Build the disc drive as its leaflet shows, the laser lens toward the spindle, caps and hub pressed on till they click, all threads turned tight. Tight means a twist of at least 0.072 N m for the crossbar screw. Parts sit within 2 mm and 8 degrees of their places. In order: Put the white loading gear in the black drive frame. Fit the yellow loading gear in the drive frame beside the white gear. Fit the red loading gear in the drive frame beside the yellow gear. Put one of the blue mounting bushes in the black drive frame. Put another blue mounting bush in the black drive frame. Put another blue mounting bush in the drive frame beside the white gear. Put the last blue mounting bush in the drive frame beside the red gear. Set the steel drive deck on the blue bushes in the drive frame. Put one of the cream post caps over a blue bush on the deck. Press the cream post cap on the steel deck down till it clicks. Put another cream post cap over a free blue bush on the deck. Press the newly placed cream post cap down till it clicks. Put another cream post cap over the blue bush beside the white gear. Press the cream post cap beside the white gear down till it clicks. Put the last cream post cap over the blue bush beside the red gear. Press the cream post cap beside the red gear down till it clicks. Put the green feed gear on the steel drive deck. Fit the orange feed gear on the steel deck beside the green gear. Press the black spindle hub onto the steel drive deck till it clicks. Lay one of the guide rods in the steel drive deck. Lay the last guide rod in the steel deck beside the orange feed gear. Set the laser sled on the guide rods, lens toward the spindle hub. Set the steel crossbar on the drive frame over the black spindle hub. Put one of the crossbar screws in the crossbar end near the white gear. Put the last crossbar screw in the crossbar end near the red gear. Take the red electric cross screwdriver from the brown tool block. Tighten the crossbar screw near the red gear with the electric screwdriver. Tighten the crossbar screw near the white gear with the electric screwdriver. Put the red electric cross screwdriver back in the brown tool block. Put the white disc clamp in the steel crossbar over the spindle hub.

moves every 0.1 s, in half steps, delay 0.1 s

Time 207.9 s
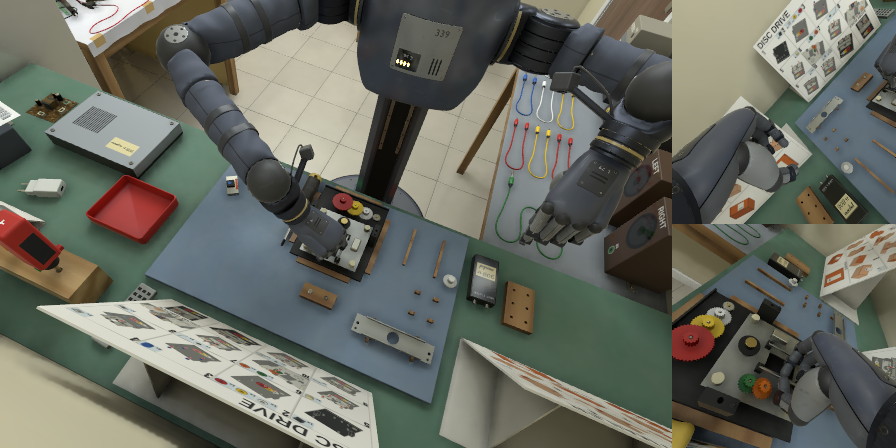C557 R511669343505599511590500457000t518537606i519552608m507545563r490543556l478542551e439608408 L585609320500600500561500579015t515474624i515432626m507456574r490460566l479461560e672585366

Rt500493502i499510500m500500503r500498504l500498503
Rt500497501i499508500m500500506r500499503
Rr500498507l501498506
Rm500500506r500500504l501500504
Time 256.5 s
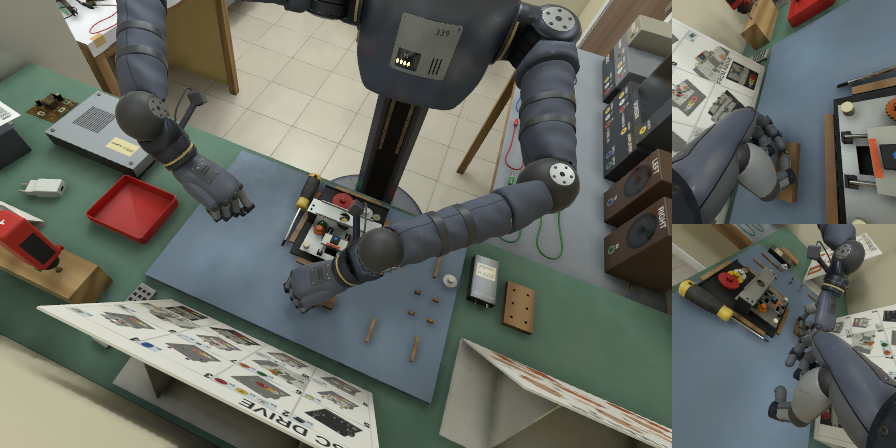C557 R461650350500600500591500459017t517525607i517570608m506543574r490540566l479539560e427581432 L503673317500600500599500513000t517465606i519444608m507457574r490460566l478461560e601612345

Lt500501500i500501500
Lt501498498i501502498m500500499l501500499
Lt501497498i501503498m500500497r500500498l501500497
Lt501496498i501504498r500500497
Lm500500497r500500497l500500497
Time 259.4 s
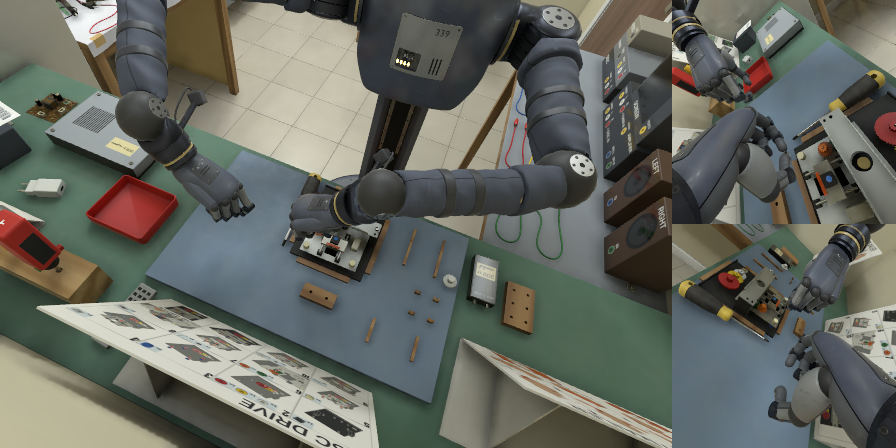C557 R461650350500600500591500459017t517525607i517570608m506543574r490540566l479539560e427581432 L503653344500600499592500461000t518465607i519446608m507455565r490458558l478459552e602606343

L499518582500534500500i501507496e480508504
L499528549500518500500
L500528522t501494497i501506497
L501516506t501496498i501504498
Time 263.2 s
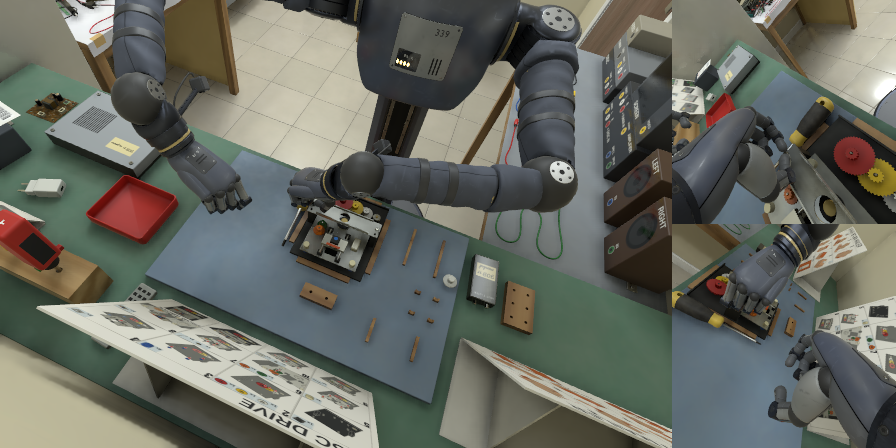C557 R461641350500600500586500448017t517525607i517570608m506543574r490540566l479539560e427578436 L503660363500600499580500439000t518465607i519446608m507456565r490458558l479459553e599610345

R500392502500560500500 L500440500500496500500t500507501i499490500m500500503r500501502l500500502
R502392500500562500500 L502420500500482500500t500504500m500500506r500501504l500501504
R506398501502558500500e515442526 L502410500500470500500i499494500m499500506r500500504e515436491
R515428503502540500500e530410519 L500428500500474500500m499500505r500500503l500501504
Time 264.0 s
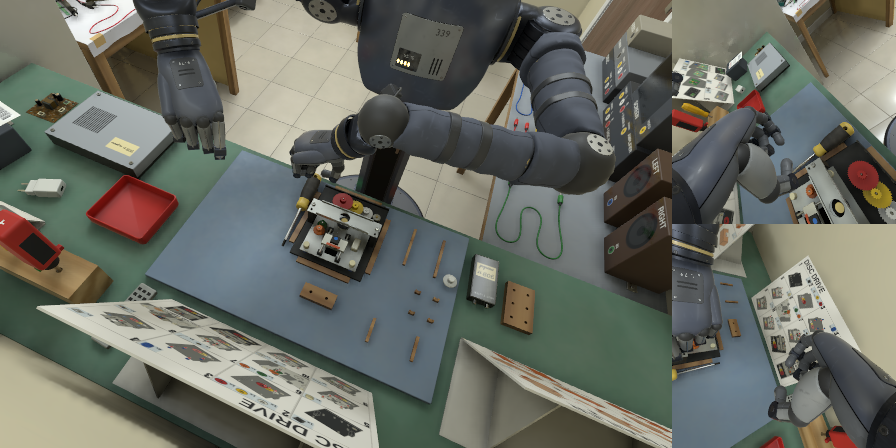C557 R463607351500600500536500407017t517525607i517570608m506543574r490540566l479539560e433555450 L503635363500600500590500457010t518471607i518435608m506456573r490458564l478461559e602595343

R498500500 L498472500500490500500r500501501l501500501
L500472500500490500500
L502480500r500501501
hold
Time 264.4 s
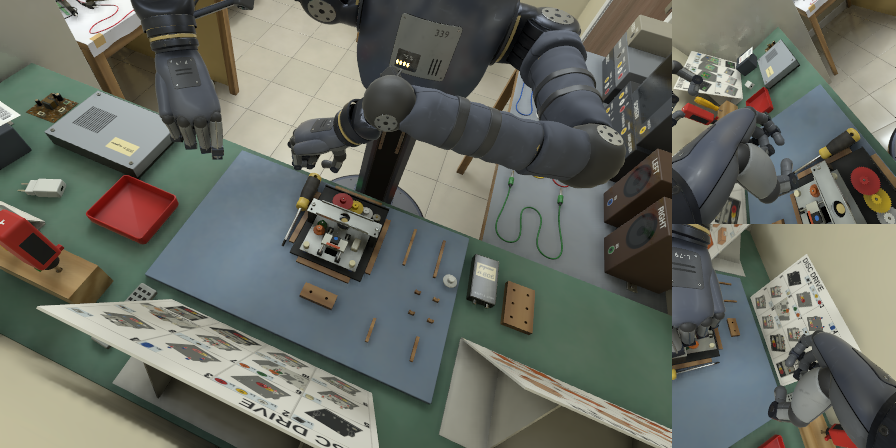C557 R462607351500600500536500407017t517525607i517570608m506543574r490540566l479539560e433555450 L503629363500600500594500465010t518471607i518435608m506456574r490459565l479461560e602590343

hold
hold
hold
hold
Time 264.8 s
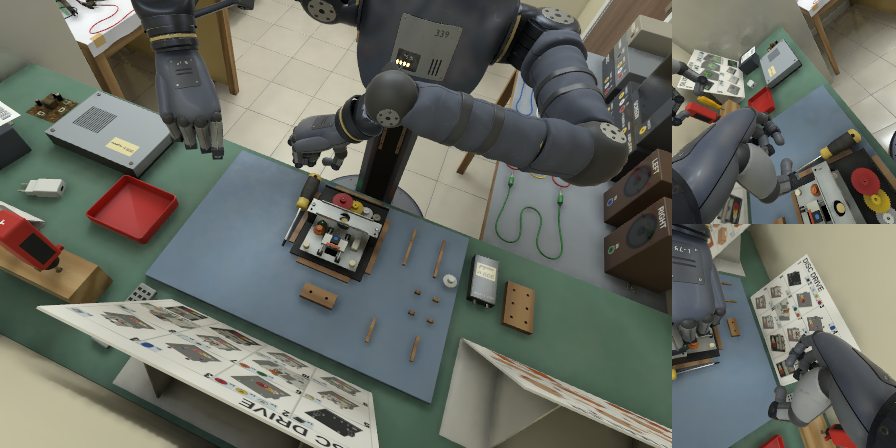C557 R462607351500600500536500407017t517525607i517570608m506543574r490540566l479539560e433555450 L503628363500600500594500466010t518471607i518435608m506456574r490460566l479461560e603590343

hold
L500502500
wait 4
R504498497498498498500
R509494492495496497500
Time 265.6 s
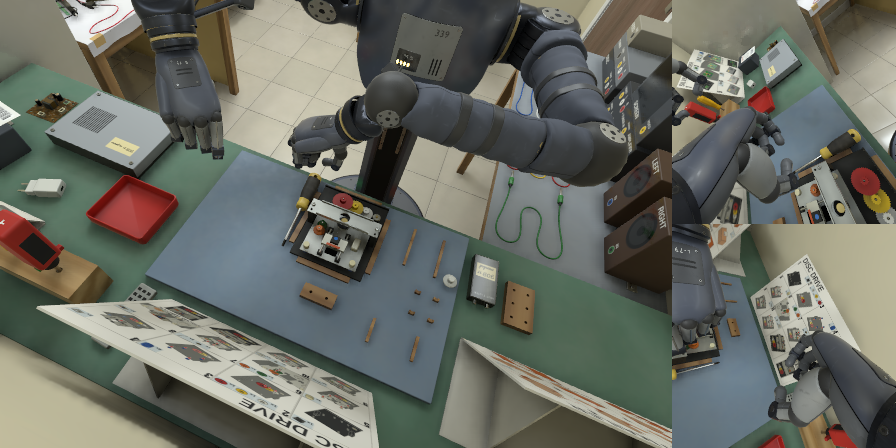C557 R462607351500600500536500407017t517525607i517570608m506543574r490540566l479539560e433555450 L503628363500600500594500466010t518471607i518435608m506456574r490460566l479461560e603590343

R515492485491494494500e499500496
R520488478486492490500e501498494
R525482473481492487500e499502494
R530476466477492486500e497506493
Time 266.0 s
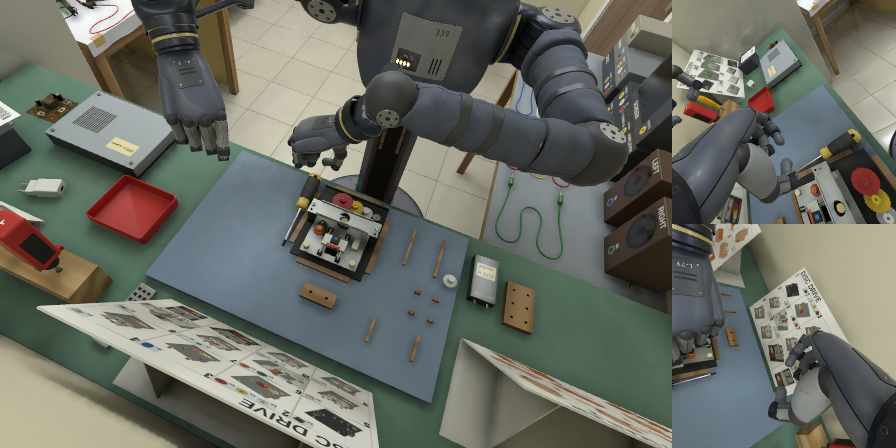C557 R465605347504600493540492409017t517525607i517570608m506543574r490540566l479539560e433555449 L503628363500600500594500466010t518471607i518435608m506456574r490460566l479461560e603590343

R531468459473492485500e496508491
R528462454466492482500e498508490
R525454450462496481500e496510491
R518448446460502483500e496512489
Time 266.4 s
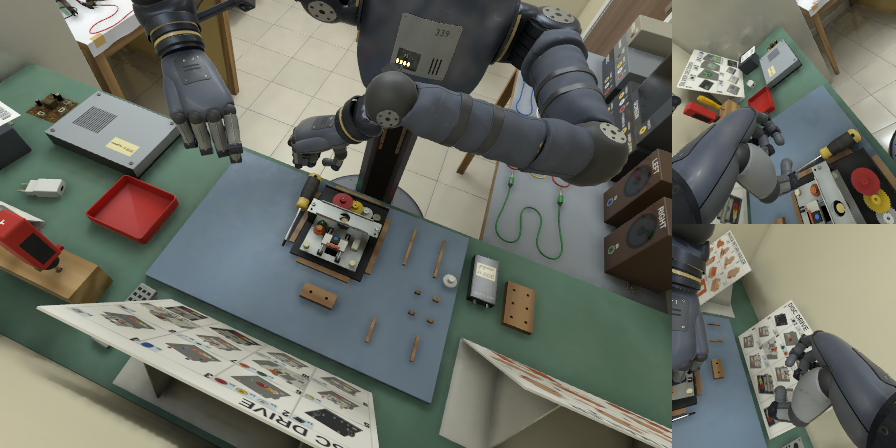C557 R472599338516595473543469415017t517525607i517570608m506543574r490540566l479539560e432556447 L503628363500600500594500466010t518471607i518435608m506456574r490460566l479461560e603590343

R507442442456508484500e495512487
R493440440454514484500e495512487
R474440440457522486500e495514487
R455446444459532488500
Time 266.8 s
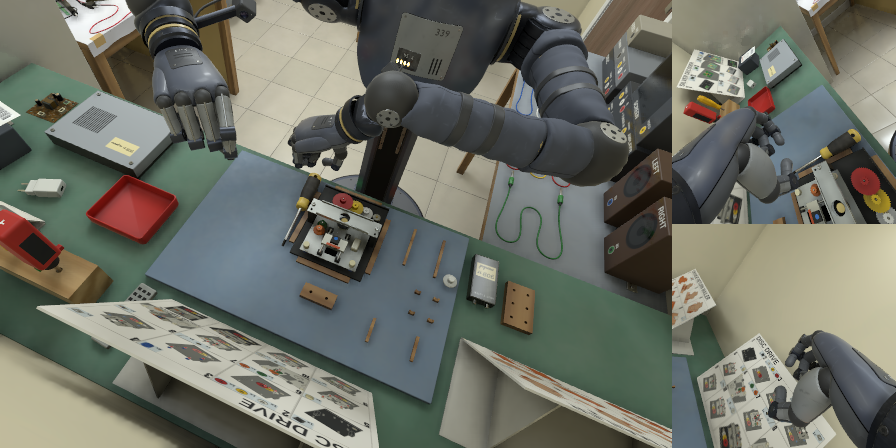C557 R474586324525579444534439428017t517525607i517570608m506543574r490540566l479539560e432558444 L503628363500600500594500466010t518471607i518435608m506456574r490460566l479461560e603590343

R437456447464542491500e495516487
R418466455470550493500e495518485
R399484462481556497500e495518485
R387502475492562500500e495520485
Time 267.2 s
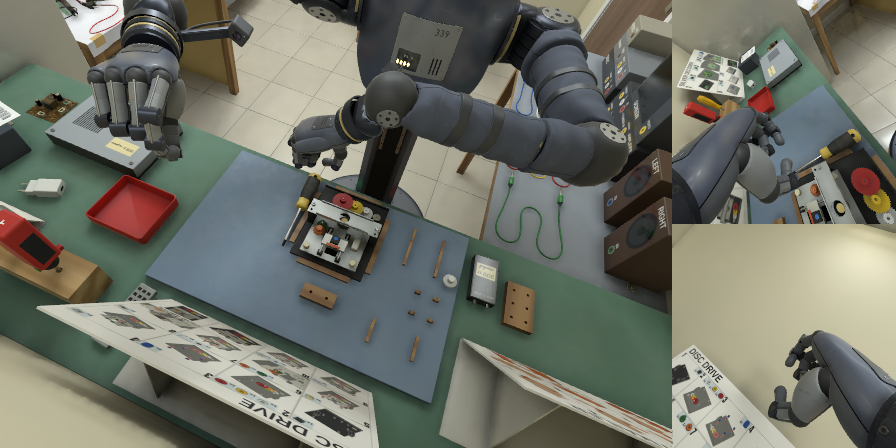C557 R460575312508560420510420441017t517525607i517570608m506543574r490540566l479539560e431561441 L503628363500600500594500466010t518471607i518435608m506456574r490460566l479461560e603590343

R382524492502566500500e495520485
R381542508516568501500e495522483
R389556525530566498500e496522480
R404566541542560496500e494530481
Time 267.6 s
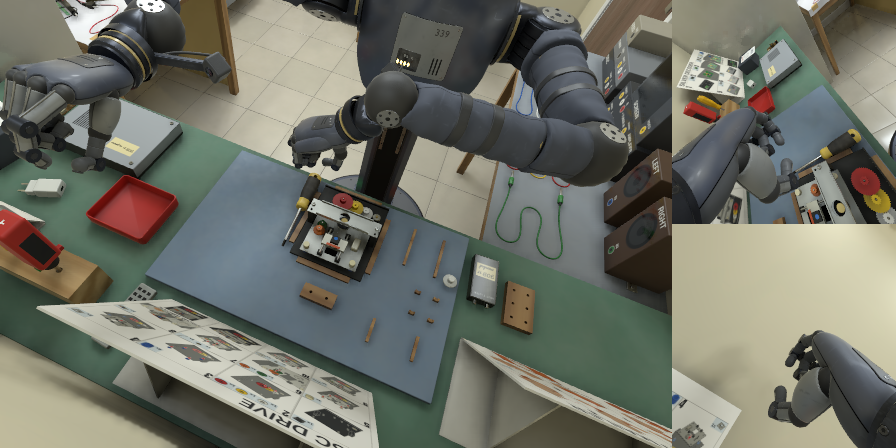C557 R433579310470561426481421442017t517525607i517570608m506543574r490540566l479539560e430566437 L503628363500600500594500466010t518471607i518435608m506456574r490460566l479461560e603590343

R426562549549548491500e494534481
R452548546546532485500e495532485
R475528539539516480500e494532491
R488516533532506478500e495530493
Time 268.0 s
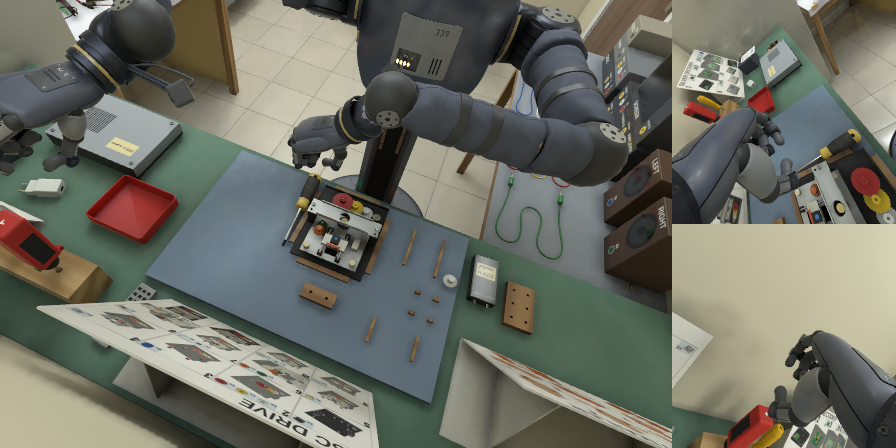C557 R415593321456582464453445431017t517525607i517570608m506543574r490540566l479539560e428573434 L503628363500600500594500466010t518471607i518435608m506456574r490460566l479461560e603590343

R493510530526500479500e495528495
R497508529524494479500e495526497
R501506528523492479500e496524501
R503504528518490478500e496524501
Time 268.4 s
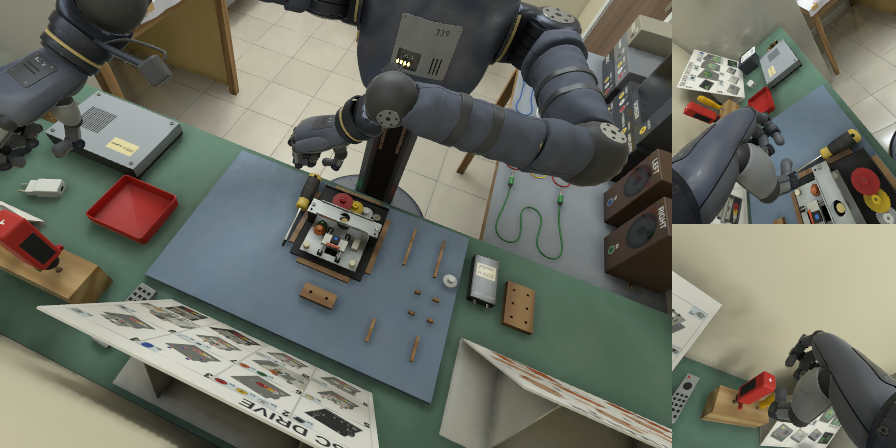C557 R414597329471594484446469422017t517525607i517570608m506543574r490540566l479539560e427579433 L503628363500600500594500466010t518471607i518435608m506456574r490460566l479461560e603590343

R505502528516486479500e496518503
R505502526515486481500e497520505
R505502524511486484500e498516498
R504500522510486486500e498514500
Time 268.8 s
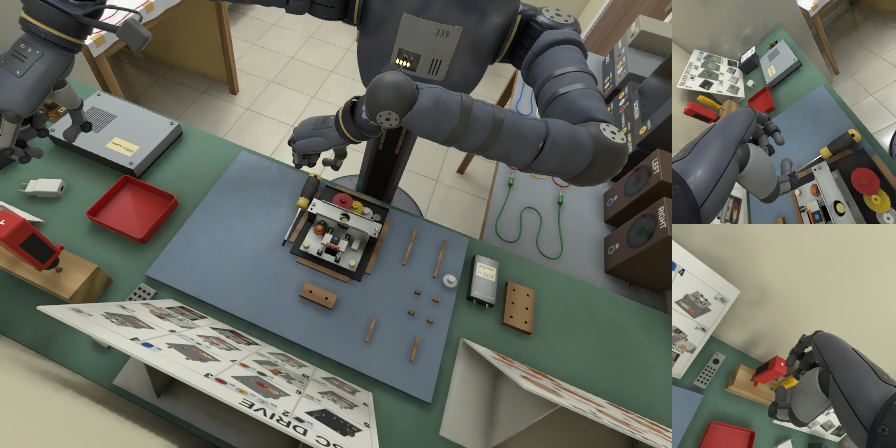C557 R416598335487599494450488414017t517525607i517570608m506543574r490540566l479539560e426584433 L503628363500600500594500466010t518471607i518435608m506456574r490460566l479461560e603590343

R504498520508488488500e498512502
R505500517506490489500e498512502
R505498513504492491500
R502498508503494495500
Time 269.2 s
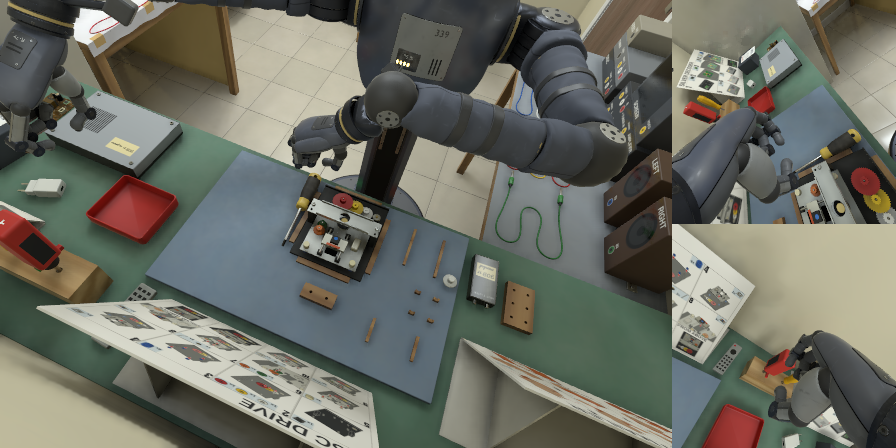C557 R417598339497600499458498409017t517525607i517570608m506543574r490540566l479539560e426587434 L503628363500600500594500466010t518471607i518435608m506456574r490460566l479461560e603590343

R501498504502496498500
hold
hold
hold
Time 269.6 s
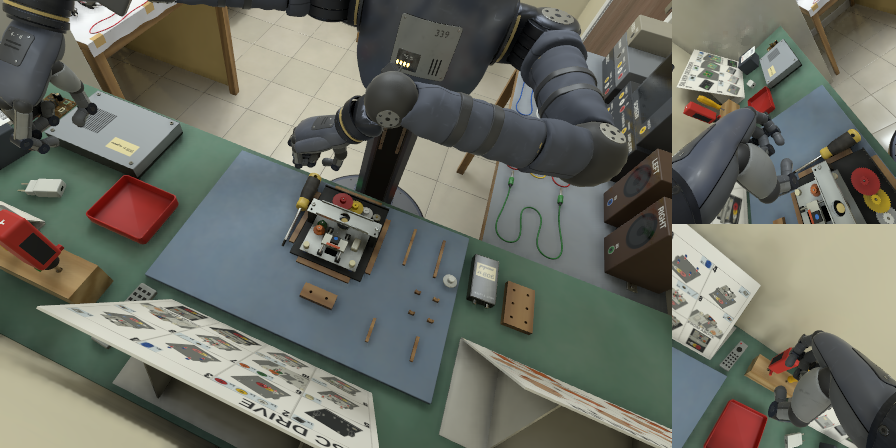C557 R418598341500600500461500408017t517525607i517570608m506543574r490540566l479539560e426587434 L503628363500600500594500466010t518471607i518435608m506456574r490460566l479461560e603590343

Rt500498503i500503505m500500503
R502500500t501490512i500513514m499504520
Rt501477517i503526517m499521540
Rt500468513i506530511m500553546
Rt498474505i506521503m501553530
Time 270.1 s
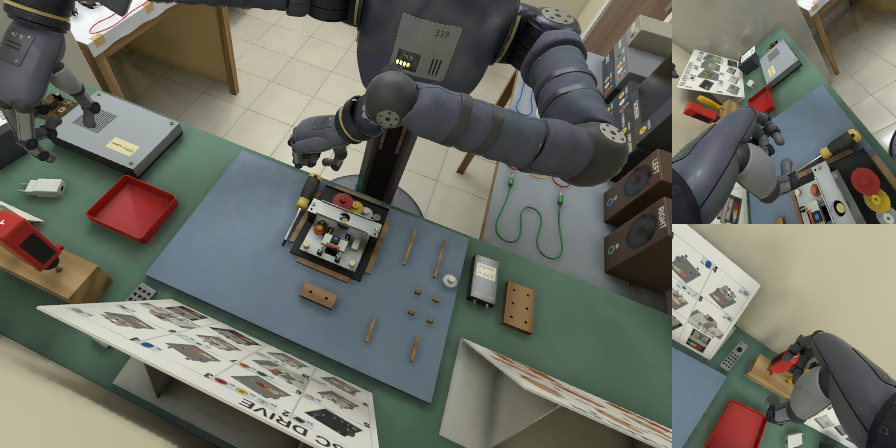C557 R418598341500600500461500408048t518509622i518591624m505553605r490540566l479539560e426587434 L503628363500600500594500466010t518471607i518435608m506456574r490460566l479461560e603590343

Rt497485499i504509499m501541510
Ri502502499m501519500
hold
hold
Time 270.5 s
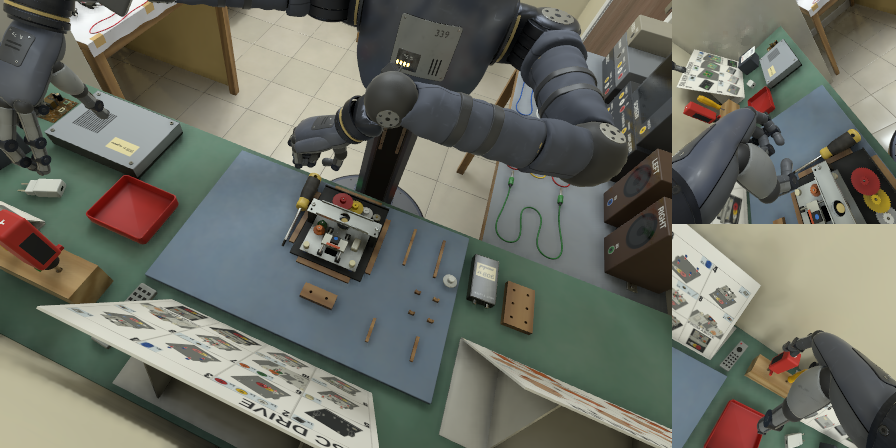C557 R418598341500600500461500408096t516488623i523602625m506604625r490540566l479539560e426587434 L503628363500600500594500466010t518471607i518435608m506456574r490460566l479461560e603590343

hold
hold
R488508490t500512502i500495500m500492500 L517504493
R474516479t500515501i500491499m500488500 L535510483
R458526463i500493499m500488500 L557516469
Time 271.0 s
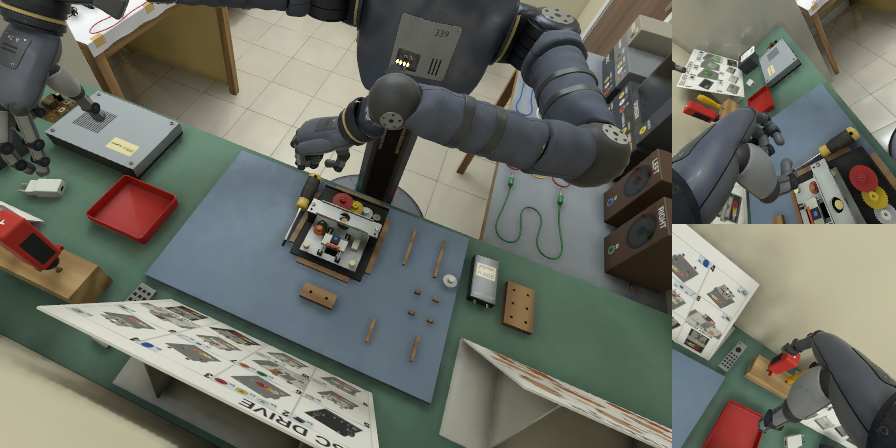C557 R416599339500600500461500408091t515494624i523597627m506602625r490540566l479539560e426587433 L505629362500600500594500466010t518471607i518435608m506456574r490460566l479461560e604591342

R446532453t500504500m500495500 L572522462e571512499
R439538447498500500500t499502500i500499499m500495500 L581524456e582514501
R435540445 L585526455
R435542447t500501500 L587526455
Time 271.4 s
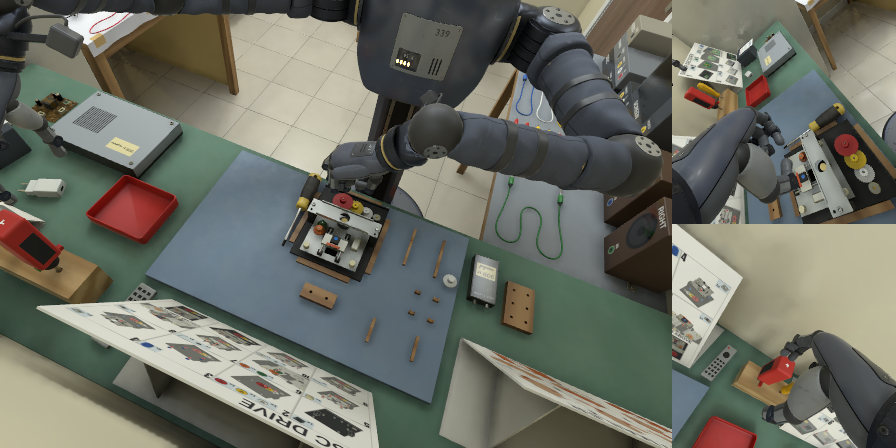C557 R404606329501600500461500408074t515503624i523591625m506592625r490540566l479539560e429588425 L521634353500600500594500466010t518471607i518435608m506456574r490460566l479461560e619594342

R442540452 L587524453
R459536465 L587524453
R474528479 L587526455e572514523
R486516490 L587526457500500500500e568510526
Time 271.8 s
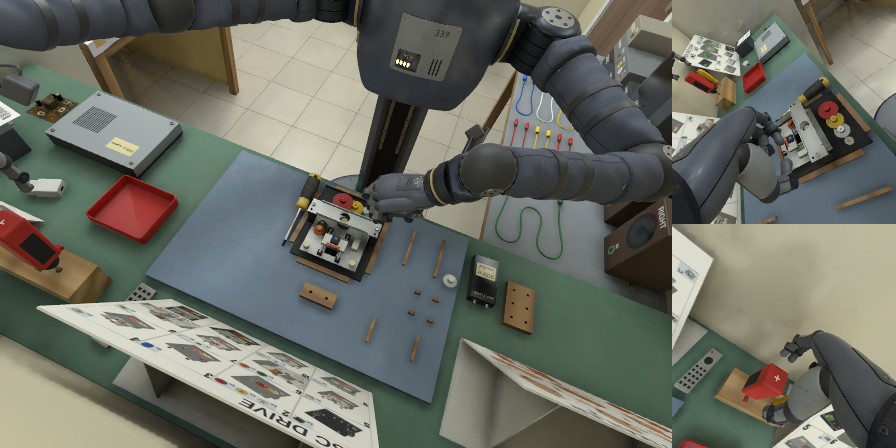C557 R393615320501600500461500408073t515503624i523591625m506590625r490540566l479539560e435588412 L540639342500600500594500466010t518471607i518435608m506456574r490460566l479461560e637600345

L585526455e564514528
L583526456e556514528
L580528458e550510527
L563532466
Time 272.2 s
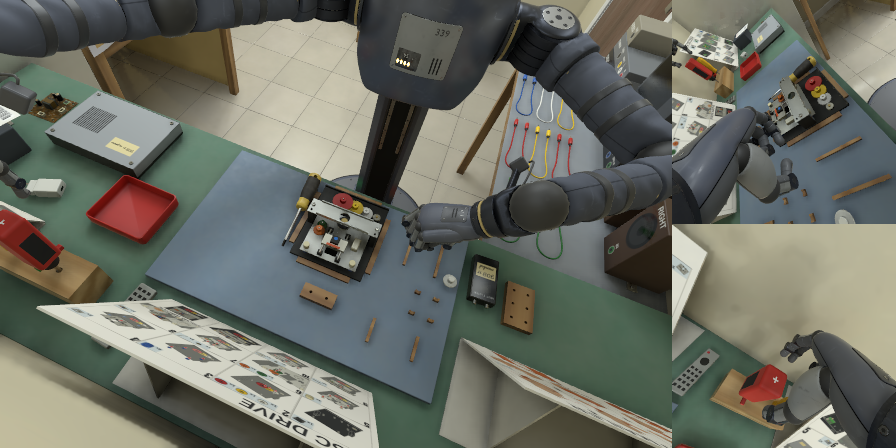C557 R392616320500600500461500408073t515503624i523591625m506590625r490540566l479539560e436588410 L558645333500600500594500466010t518471607i518435608m506456574r490460566l479461560e651602351

L541530478
L520518490
hold
L500500500
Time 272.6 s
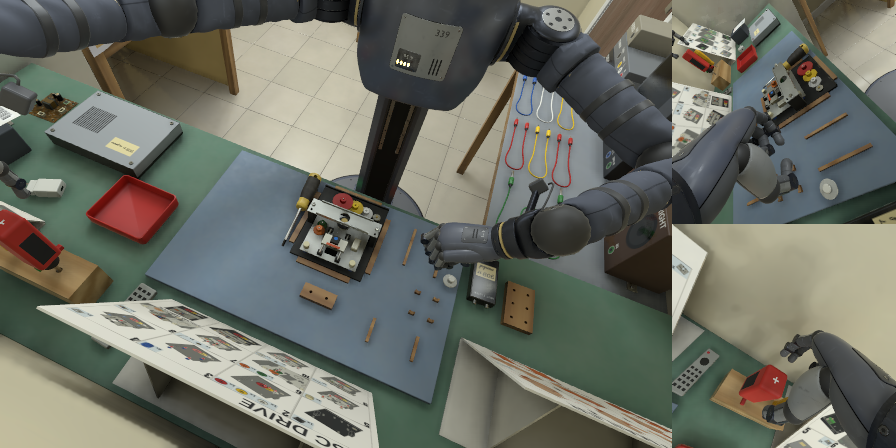C557 R392616319500600500461500408073t515503624i523591625m506590625r490540566l479539560e436588410 L566650328500600500594500466010t518471607i518435608m506456574r490460566l479461560e657605355

hold
R500504500t500504500i500495500m500496500
R500520500t500505500m500495500
R500540498i500495500m500495500
R498552498t500504500i500495500m500495500
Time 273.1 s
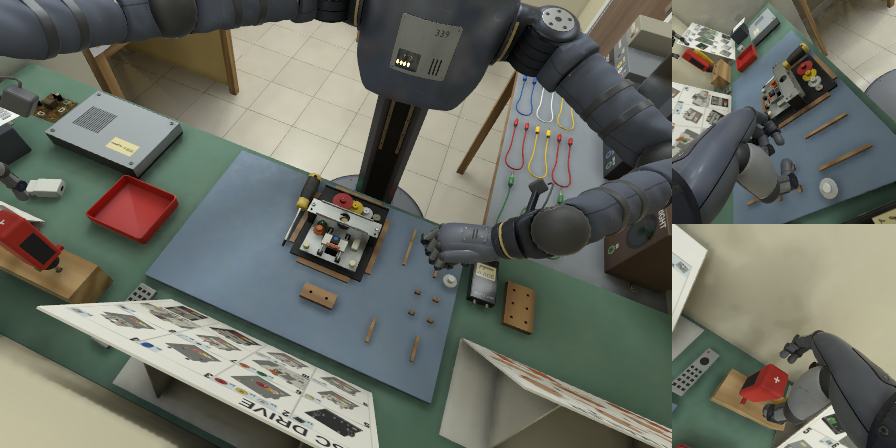C557 R392618319500600500461500408067t515506624i523587625m506587625r490540566l479539560e436589410 L566650328500600500594500466010t518471607i518435608m506456574r490460566l479461560e657605354

R498556498t500504500i500495500m500495500
R498550500t500504500i500495500m500495500
R500540500t500504500i500495500m500495500
R500522500t500504500i500495500m500495500
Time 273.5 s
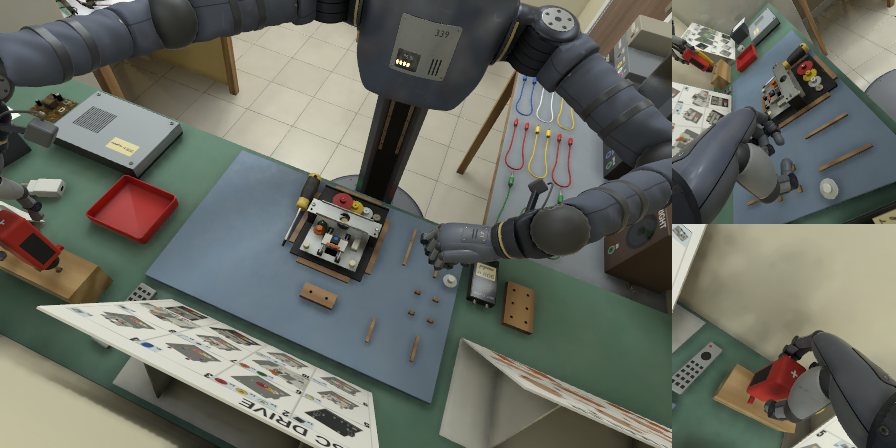C557 R391629319500600500461500408056t515510624i523581625m506581625r490540566l479539560e435595412 L566650328500600500594500466010t518471607i518435608m506456574r490460566l479461560e657605354

R502508500t500504500i500495500m500495500
Rt500504500i500495500m500495500
R502498500502498500500t500504500i500495500m500495500
Rt500504500i500495500m500498500
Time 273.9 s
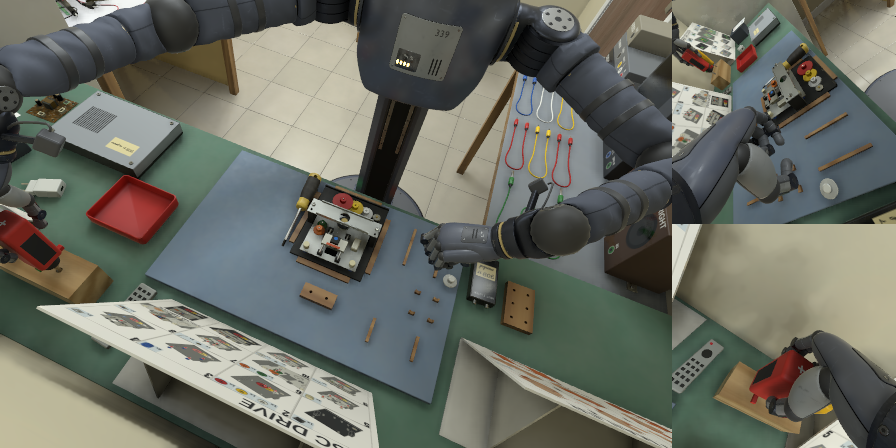C557 R391632319500600500461500408046t515515624i523575625m506575625r490540566l479539560e435597412 L566650328500600500594500466010t518471607i518435608m506456574r490460566l479461560e657605354

R500498500500500500500t500504500i500501500m500501500
Rt500505500
R500500502t500503499i500498499m500497499
Rt500508498i500493499m500493498r500500498l500500498
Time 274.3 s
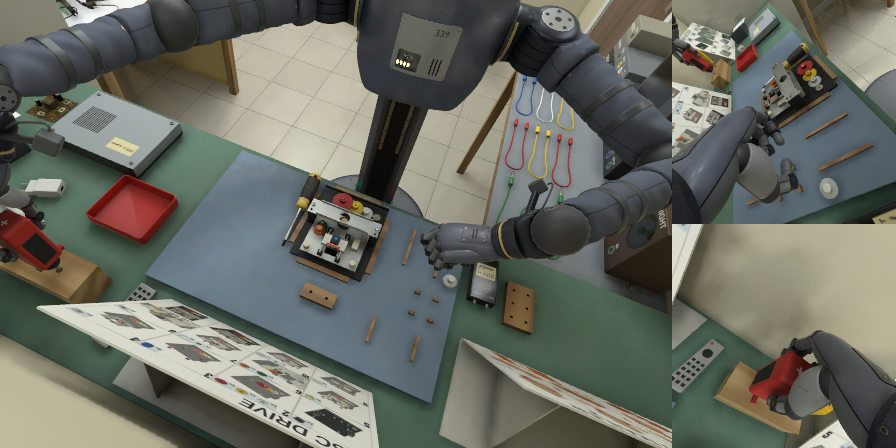C557 R391632319500600500461500408041t515519625i523575625m506575626r490540566l479539560e435596412 L566650328500600500594500466010t518471607i518435608m506456574r490460566l479461560e657605354

Rt501513498i500490499m500491498r500500497l501500497
Rt501515497
Rt501516497m500492498r500500497l501501497
Rr500500497
